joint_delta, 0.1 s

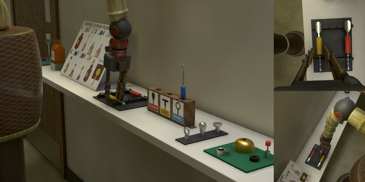R joints 31 34 42 95 50 19 26, 452 -166 33, 8 25 -97, 96 -27 1, 38. Torso joints 426. Camera -668 -1382 482, 69 67 -25, 70 -72 -1

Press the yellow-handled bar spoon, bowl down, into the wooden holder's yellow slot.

R500500500500500500500462
